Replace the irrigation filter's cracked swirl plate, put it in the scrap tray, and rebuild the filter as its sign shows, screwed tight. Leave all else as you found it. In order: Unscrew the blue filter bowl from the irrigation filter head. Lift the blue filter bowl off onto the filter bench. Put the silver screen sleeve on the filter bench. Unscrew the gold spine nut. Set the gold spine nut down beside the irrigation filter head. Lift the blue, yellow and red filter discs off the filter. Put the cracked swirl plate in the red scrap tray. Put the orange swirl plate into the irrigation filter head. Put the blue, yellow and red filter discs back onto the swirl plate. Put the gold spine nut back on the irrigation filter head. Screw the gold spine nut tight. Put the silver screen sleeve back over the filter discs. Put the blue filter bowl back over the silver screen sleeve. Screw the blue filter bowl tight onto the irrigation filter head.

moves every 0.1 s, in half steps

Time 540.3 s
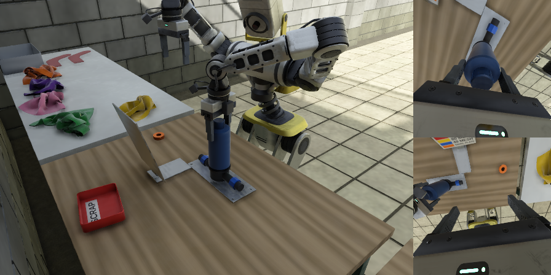C530 R472569504500600500434500575110e468528574 L508616455500600500565500576071e575541441

hold
L500500498500500500500
L500502498500500500511
L500502498500502500500
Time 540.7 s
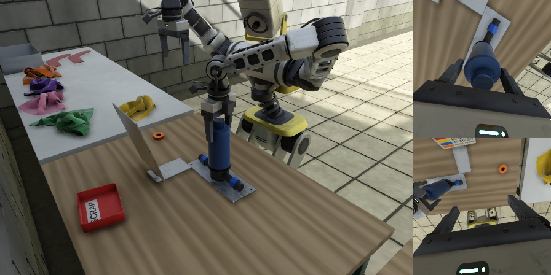C530 R472569504500600500434500575110e468528574 L508617455500600500565500576082e575540441

L500500500500512500500
L500498502500550500500
L500500502500592500500
L500500500500610500500e504524484
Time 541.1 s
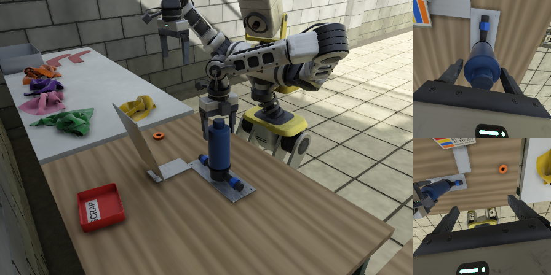C530 R472569504500600500434500575110e468528574 L508617455500600500592500538082e576543439

L500500500500614500500
L500500500500614500500
L500500498500614500500e501522486
L500500498500614500500
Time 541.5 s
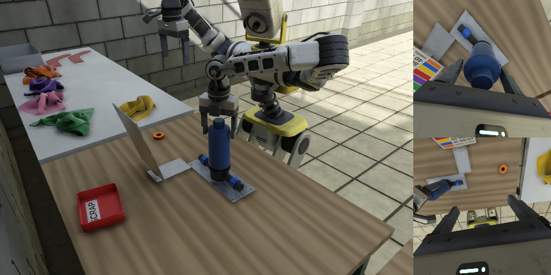C530 R472569504500600500434500575110e468528574 L508616455500600500589500454082e576549436

L500500500500614500500e499518490
L500502500500614500500
L500500502500614500500
L500500500500614500500e499518492
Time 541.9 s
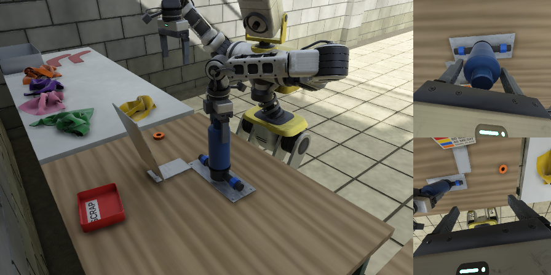C530 R472569504500600500434500575110e468528574 L508617455500600500523500403082e576554433

L500500500500614500500
L500500500500614500500
L500500500500614500500e501514494
L500500500500612500500
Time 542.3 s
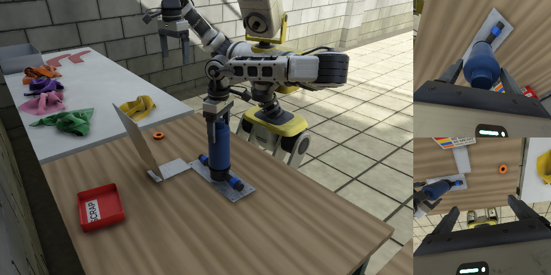C530 R472569504500600500434500575110e468528574 L508617455500600500441501419082e576557432

L500500500500614502500
L500502500500614500500e501514494
L500500500498614500500
L500498500498614500500
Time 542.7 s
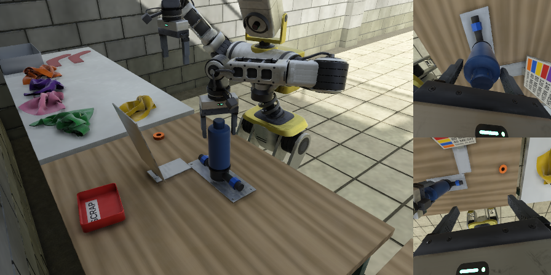C530 R472569504500600500434500575110e468528574 L508616455500600500400500492082e575561430

L500500500500614500500e498514496
L500502500500614500500
L500500500500606500500
L500500500500572500500e500506498
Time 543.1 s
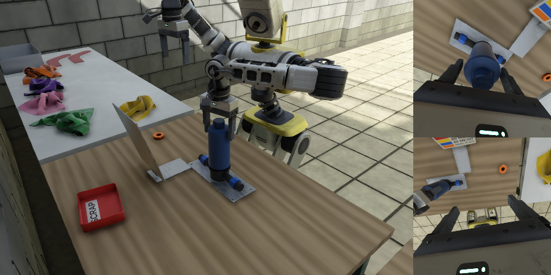C530 R472569504500600500434500575110e468528574 L508617455500600500425500566082e575565429

L500500500500534500460
L500500500500512500460
L502500500500494500490
L502500500500450500490
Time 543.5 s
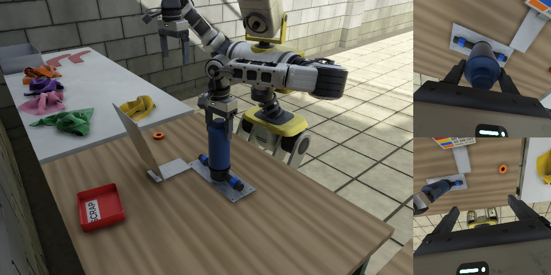C530 R472569504500600500434500575110e468528574 L508616455500600500426500568071e575564429

L502500500500406500490e502486504
L502500500500386500500
L500500500500384500500
L500500500500384500500e501482506
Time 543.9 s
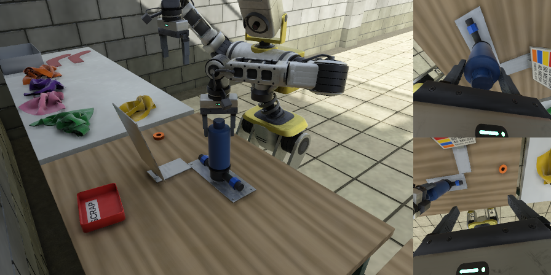C530 R472569504500600500434500575110e468528574 L508616455500600500400500490071e575562430

L500500500500384500500
L500500500500384500500
L500500500500384500500e501482506
L500500500500384500500
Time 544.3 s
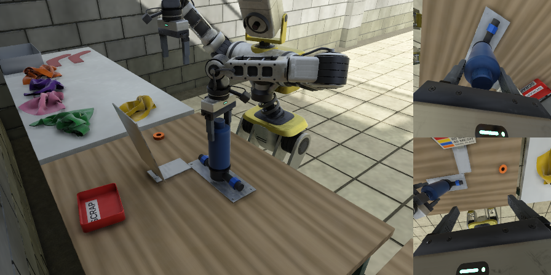C530 R472569504500600500434500575110e468528574 L508616455500600500444500417071e576558431

L500500500500384500500e501480508
L498500500500386500500
L498500500500386500500e501480508
L498500500500384500500
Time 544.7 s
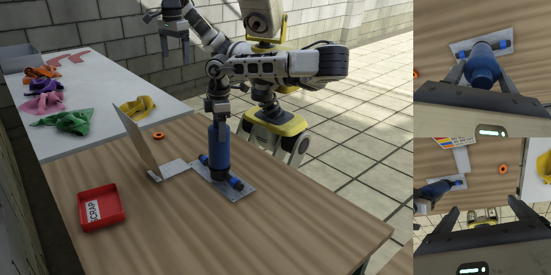C530 R472569504500600500434500575110e468528574 L508616455500600500527500404071e576554433

L498500500500384500500e501478510
L498500498500384500500
L498500498500384500500
L498500498500384500500e501476514
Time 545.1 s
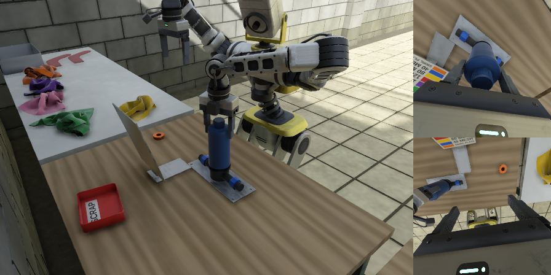C530 R472569504500600500434500575110e468528574 L508616455500600500591500459071e576550435

L500500498500384500500
L500500498500384500500
L500500498500384500500e498472518
L500496498500384500500
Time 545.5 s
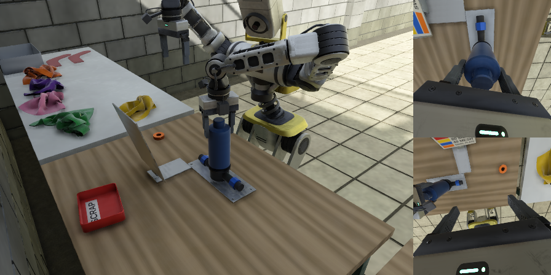C530 R472569504500600500434500575110e468528574 L508616455500600500590500544071e576544439

L500494498500392500500
L500494498500434500500
L500496500498478500500
L500498500
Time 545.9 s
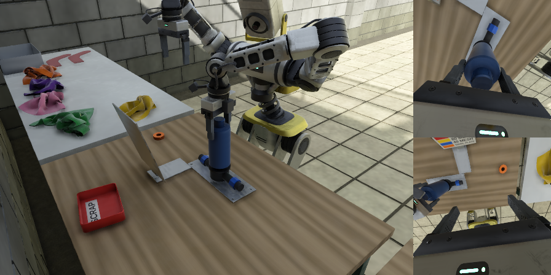C530 R472569504500600500434500575110e468528574 L508615455500600500565500576071e576541441

L500498500500500500500
L500494500
L500472500e505486509
L500444500
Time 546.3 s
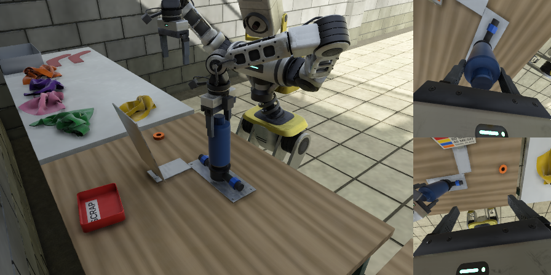C530 R472569504500600500434500575110e468528574 L508611455500600500565500576071e576539442

L500418500
L500406500
L500404500
L502414500e506476523
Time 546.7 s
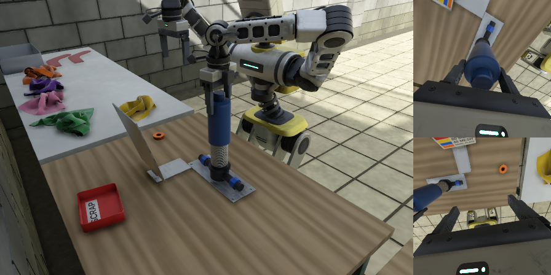C530 R472569504500600500434500575110e468528574 L508591455500600500565500576071e579535445

L503436492
R502502498 L508460479500504500500
R507508489 L517482449500516500500
R516520475 L528498420500528500500
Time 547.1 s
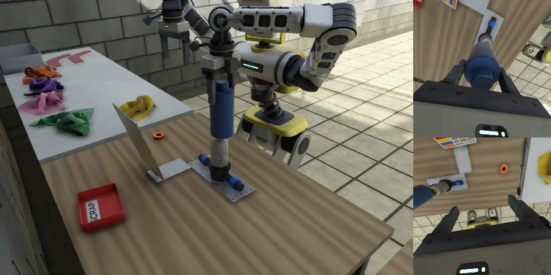C530 R473571502500600500434500575110e468528574 L511583447500600500571500571071e582534446

R530534457 L533518407500546500500e532536465
R544544440500498500472 L536534403500560500500e530540465
R553548431 L533544405498566500500e527546467
R556548425500498500500 L533552409498568500500e523548468
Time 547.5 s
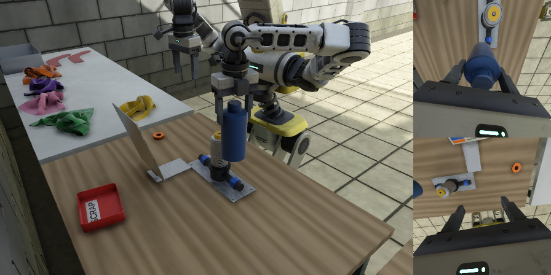C530 R483580489500600500434500575082e471529562 L518591426500600500594500533071e588543438

R556546423 L531560415500570500500e521548470
R558546421498498500500 L528568420500570500500e519546474
R558548423498496500500 L527574426498568500500
R554552425 L525578430498566500500
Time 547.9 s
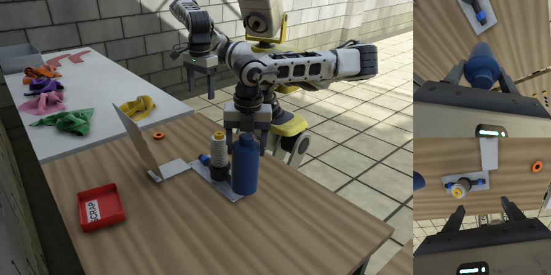C530 R496591472500600500432500573082e479533544 L524607409500600500598500482071e593554432

R551558429500498500500 L522584438500560500500
R549566434e543542434 L519586448500550500500
R542576444498498500500e538542443 L513576465500530500500
R533580455 L506562482500514500500
